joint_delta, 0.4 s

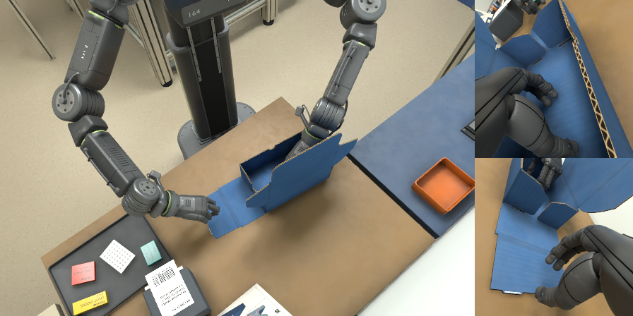R joints 38 50 -46 75 103 -56 -67, 542 -264 41, 7 16 -98, 41 90 17, 30, tips 13 18 104, 20 61 106, 6 60 105, -9 34 56, -18 33 50. L joints 67 27 -95 78 87 -36 -25, 530 22 14, 0 0 -100, -34 94 0, 56, tips 13 -4 104, 19 -76 105, 6 -71 104, -9 -34 54, -18 -33 49. Torso joints 801. Base. Camera 893 -281 938, -45 17 -88, 45 89 -6

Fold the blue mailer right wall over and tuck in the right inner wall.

R505494499490499496498501t500500500i501500500m501501500r500500501l500500500 L486495500483508506480481t500487499i500508500m500502500r500500497l501500497 T499 B500500500
